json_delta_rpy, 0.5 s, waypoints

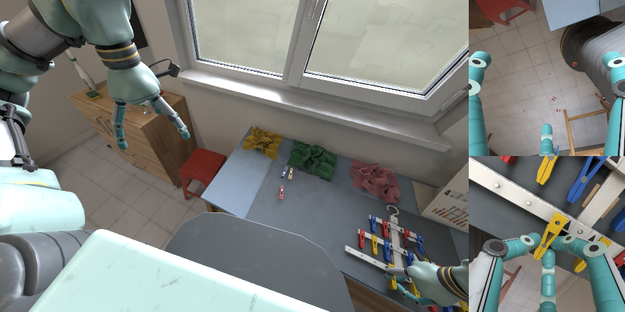R 258 -465 40, 2 8 -100, -22 -97 -9, 13, tips 0 -17 146, 10 8 144, -10 9 144. L 339 299 419, 0 0 -100, 0 -100 0, 142, tips 0 82 147, 71 -41 147, -71 -41 147. Base. Camera 98 21 675, 62 18 -76, 28 -96 0

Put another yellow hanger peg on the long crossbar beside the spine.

{"right": {"position": {"x": -1.6, "y": -0.4, "z": -9.6}, "rotation": {"roll": -0.6, "pitch": 0.4, "yaw": -1.0}, "grip": 0.00, "thumb": {"thumb_x": 0.0, "thumb_y": 8.9, "thumb_z": -3.9}, "index": {"index_x": -3.2, "index_y": -5.1, "index_z": -2.8}, "middle": {"middle_x": 3.7, "middle_y": -5.3, "middle_z": -2.8}}, "left": {"position": {"x": 0.2, "y": 0.0, "z": -0.1}}}
